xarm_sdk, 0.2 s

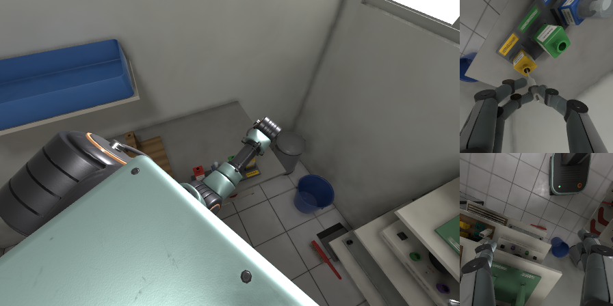R 375 -404 368, 0 0 -100, 0 100 0, 126, tips 0 -75 146, 12 74 147, -12 74 147. L 561 304 181, 21 34 -92, -24 93 29, 10, tips 0 10 146, 12 -23 147, -12 -11 143. Base. Head 40 55. Camera 109 45 875, 44 37 -82, 64 -77 0
right.set_servo_cartesian([375.0, -404.4, 367.7, 179.9, -0.1, -180.0])
right.set_gripper_position(850)
right.move_thumb(0.0, -74.9, 145.6)
right.move_index(11.5, 73.7, 146.7)
right.move_middle(-11.5, 73.7, 146.7)
left.set_servo_cartesian([561.5, 304.3, 180.7, 162.3, 16.1, -170.4])
left.set_gripper_position(69)
left.move_thumb(0.0, 10.5, 146.0)
left.move_index(11.5, -22.9, 146.6)
left.move_middle(-11.5, -11.0, 143.2)
base.move(0.0, 0.0, 0.0)
head.move(39.9, 55.1)

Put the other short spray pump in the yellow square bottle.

right.set_servo_cartesian([374.9, -404.2, 367.7, 179.9, -0.2, -180.0])
right.move_index(11.5, 73.6, 146.8)
right.move_middle(-11.5, 73.6, 146.8)
left.set_servo_cartesian([561.3, 304.8, 163.9, 162.3, 16.1, -170.4])
left.set_gripper_position(0)
left.move_thumb(0.0, 5.8, 144.4)
left.move_middle(-11.5, -4.2, 140.3)
base.move(0.0, -0.1, 0.0)
head.move(39.8, 55.1)
